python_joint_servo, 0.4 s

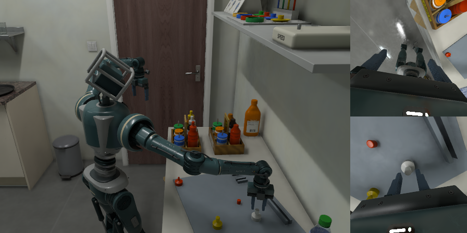R joints 35 80 -37 44 85 -82 -73, 319 -739 81, 1 -1 -100, 54 -84 1, 36. L joints 135 36 -96 109 131 -98 74, 334 114 407, 0 0 -100, 0 -100 0, 110. Torso joints 492. Base. Camera -642 -1172 982, 64 65 -41, 71 -71 -1
right.servo_j([0.603, 1.388, -0.642, 0.763, 1.488, -1.431, -1.268])
right.gripper.move(0.036)
left.servo_j([2.356, 0.624, -1.674, 1.897, 2.289, -1.707, 1.291])
left.gripper.move(0.110)
torso.move(0.492)
base.move(0.000, 0.000, 0.000)

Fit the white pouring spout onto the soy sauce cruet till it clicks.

right.servo_j([0.597, 1.339, -0.647, 0.708, 1.472, -1.399, -1.291])
